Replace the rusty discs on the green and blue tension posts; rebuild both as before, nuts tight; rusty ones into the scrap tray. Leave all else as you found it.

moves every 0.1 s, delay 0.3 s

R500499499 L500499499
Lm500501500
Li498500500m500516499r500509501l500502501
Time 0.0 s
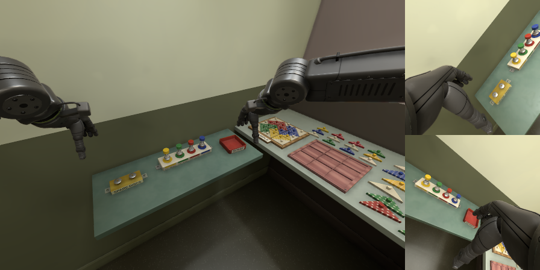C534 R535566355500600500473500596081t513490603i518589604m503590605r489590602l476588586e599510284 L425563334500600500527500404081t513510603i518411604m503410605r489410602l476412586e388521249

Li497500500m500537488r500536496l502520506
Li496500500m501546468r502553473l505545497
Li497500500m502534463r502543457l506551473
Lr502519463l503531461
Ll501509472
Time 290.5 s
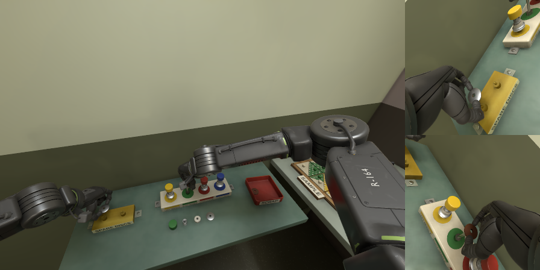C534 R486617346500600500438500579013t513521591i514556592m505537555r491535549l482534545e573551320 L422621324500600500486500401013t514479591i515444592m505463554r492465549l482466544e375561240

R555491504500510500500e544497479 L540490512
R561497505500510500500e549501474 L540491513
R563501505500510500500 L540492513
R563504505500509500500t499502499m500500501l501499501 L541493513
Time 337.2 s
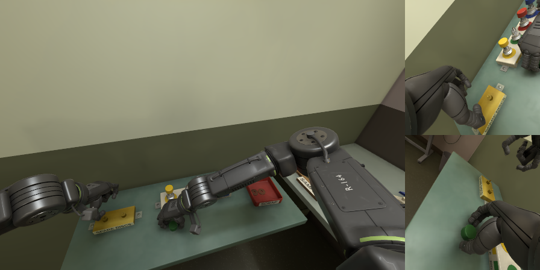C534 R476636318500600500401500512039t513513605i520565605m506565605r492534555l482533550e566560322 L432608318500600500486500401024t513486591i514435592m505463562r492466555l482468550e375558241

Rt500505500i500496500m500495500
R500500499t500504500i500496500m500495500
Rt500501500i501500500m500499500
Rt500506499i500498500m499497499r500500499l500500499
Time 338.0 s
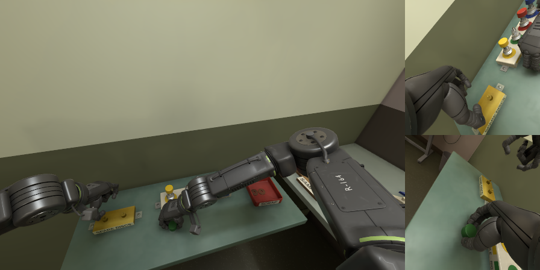C534 R475636318500600500401500512024t513521605i520559605m505558605r492534555l482533550e566560322 L432608318500600500486500401024t513486591i514435592m505463562r492466555l482468550e375558241

Rt500509498r500500498l500500498
Rr500500498l500500498
Rm500495499r499500498l500500498
Rr499500498
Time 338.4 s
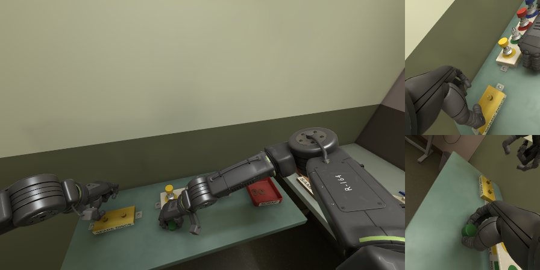C534 R475636318500600500401500512022t513523604i520558605m505557605r492534552l483533547e566561322 L432608318500600500486500401024t513486591i514435592m505463562r492466555l482468550e375558241

hold
Rr500501498l500501499
hold
R501499500
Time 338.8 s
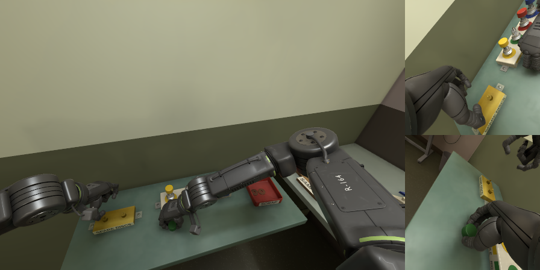C534 R475636318500600500401500512022t513523604i520557605m505557605r492533550l482533545e566561322 L432608318500600500486500401024t513486591i514435592m505463562r492466555l482468550e375558241

R501494500500498500500e497490501
R501488500500495500500r500501499l500501499e497482502
R502480502500490500500
R504473507500485500500
R507468516500481500500
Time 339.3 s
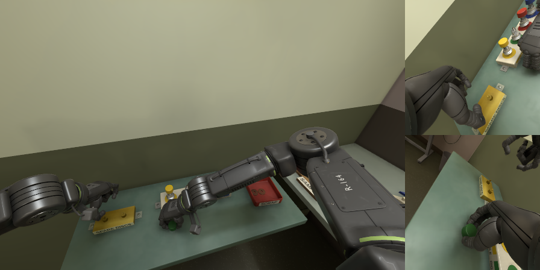C534 R476636318500600500401500512022t513523604i520557605m505557605r492534548l482534544e566560322 L432608318500600500486500401024t513486591i514435592m505463562r492466555l482468550e375558241

R510465525500478500500
R512464532500477500500t500510497i499495499m500494498r500501500
R514466535499476501500t500512497m500493498
R515470536499476501500i499494499
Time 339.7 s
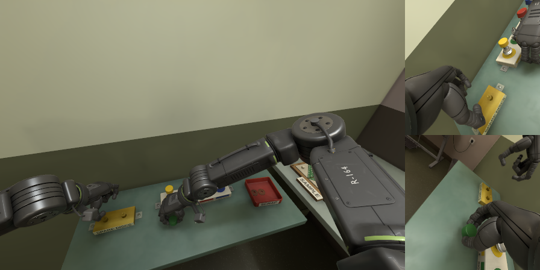C534 R477629321501600500400501497022t513523604i520557605m505557605r492535547l482535543e565550322 L432609318500600500486500401024t513486591i514435592m505463562r492466555l482468550e375558242

R516474537499476501500
R515481535500476501500
R513488531500476500500
R510496524500477500500
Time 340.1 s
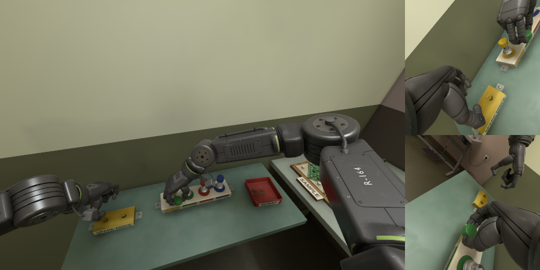C534 R481618332501600500404501472021t513523604i520557605m505557605r492536547l482535543e570552321 L432609318500600500486500401024t513486591i514435592m505463562r492466555l482468550e375558241

R507503516500479500500
R504506508500484500500
R502505503
Rt500508498i499497499m500495498
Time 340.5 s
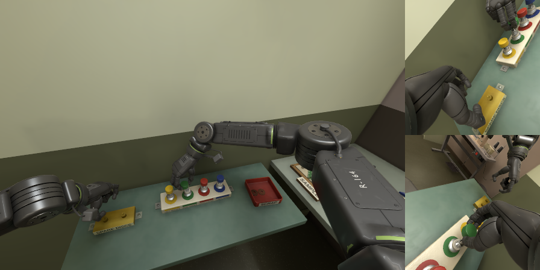C534 R485614343500600500415500447021t512523604i520557605m505557605r492536547l482535543e567556322 L432609318500600500486500401024t513486591i514435592m505463562r492466555l482468550e375558241

hold
hold
hold
R501500500
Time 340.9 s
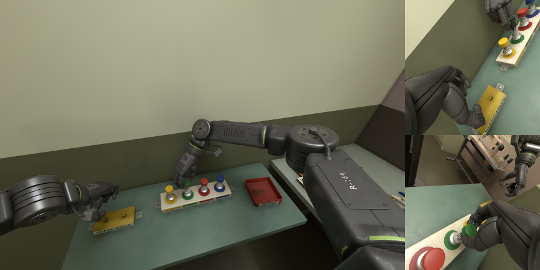C534 R486615345500600500423500436021t512523604i520557605m505557605r492536547l482535543e563559323 L432609318500600500486500401024t513486591i514435592m505463562r492466555l482468550e375558241

R502501500
R503502500
R502503500
R502504499e499499500
R501505499
R501505499
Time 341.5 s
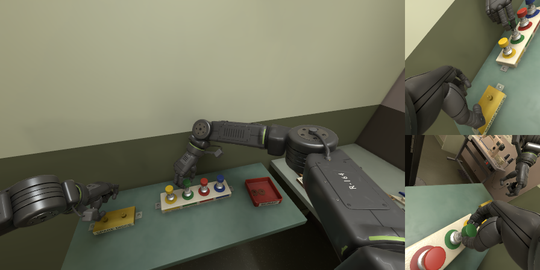C534 R486616346500600500423500436022t512523604i519557605m505557605r492536547l482535543e563559323 L432609318500600500486500401024t513486591i514435592m505463562r492466555l482468550e375558241

R501505499
hold
hold
Rt500510497i500496499
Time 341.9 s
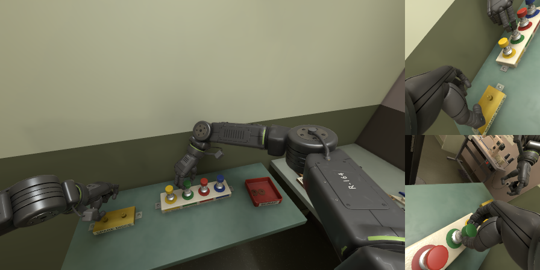C534 R486617346500600500423500436022t512523604i519557605m505557605r492536547l482535543e563559323 L432609318500600500486500401024t513486591i514435592m505463562r492466555l482468550e375558241

Rt500511497i500495499
Rt501512497i499494499m500494498
R501501499500499500500
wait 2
R501502499500500500500
R501502499500502500500t501513496m500493498
